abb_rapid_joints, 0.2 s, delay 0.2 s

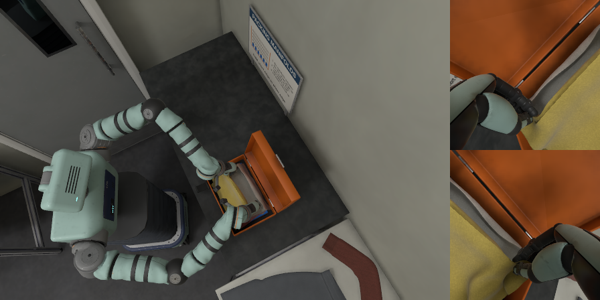R joints 81 33 -44 65 86 -92 45, 663 -102 130, -11 -5 -99, 92 38 -12, 0, tips 12 37 104, 19 46 106, 3 45 106. L joints 123 35 -116 84 -108 71 -103, 593 64 131, -11 -5 -99, -92 -38 12, 0, tips 9 -41 101, 19 -42 104, 3 -53 105. Torso joints 225. Base. Camera 627 -246 1319, -3 33 -94, 99 -10 -7
T_ROB_R: MoveAbsJ [80.7,33.4,-44.2,65.2,86.4,-92.0,45.4], vmax, fine, tool0;
T_ROB_R: g_MoveTo 0.0;
T_ROB_R: Set_thumb [12.0,37.2,103.8];
T_ROB_R: Set_index [19.1,46.4,106.1];
T_ROB_R: Set_middle [3.3,44.9,105.9];
T_ROB_L: MoveAbsJ [123.1,35.0,-116.0,83.7,-108.3,70.8,-103.5], vmax, fine, tool0;
T_ROB_L: g_MoveTo 0.0;
T_ROB_L: Set_thumb [8.5,-40.6,101.1];
T_ROB_L: Set_index [18.7,-41.6,103.6];
T_ROB_L: Set_middle [3.0,-53.3,104.9];
Set_torso [224.6];
Set_base [0.0,0.0,0.0];

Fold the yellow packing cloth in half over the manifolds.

T_ROB_R: MoveAbsJ [81.7,30.1,-44.0,58.0,85.1,-88.6,39.2], vmax, fine, tool0;
T_ROB_R: Set_thumb [14.4,48.5,99.6];
T_ROB_R: Set_index [17.2,35.5,101.9];
T_ROB_R: Set_middle [3.8,39.8,103.5];
T_ROB_L: MoveAbsJ [121.0,33.8,-116.2,80.6,-108.1,70.2,-103.7], vmax, fine, tool0;
T_ROB_L: Set_thumb [15.9,-60.3,90.1];
T_ROB_L: Set_index [16.1,-28.5,96.4];
T_ROB_L: Set_middle [3.5,-44.3,101.4];
Set_base [0.0,-0.1,0.0];
